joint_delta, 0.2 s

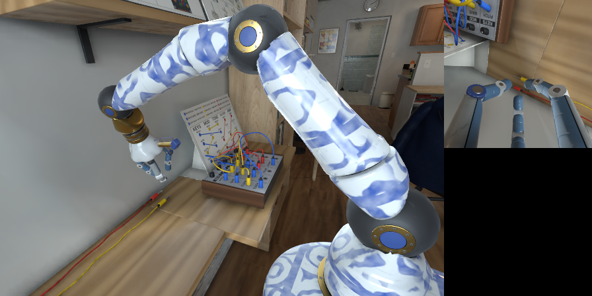R joints -4 34 9 81 -31 69 -59, 598 -8 148, 7 -40 -91, 13 91 -39, 27, tips 0 -21 147, 18 11 147, -19 11 146. Torso joints 524. Base. Camera 120 356 459, 53 -76 -39, -83 -56 -4

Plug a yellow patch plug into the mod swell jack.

R414591468451388528516499 B500500500
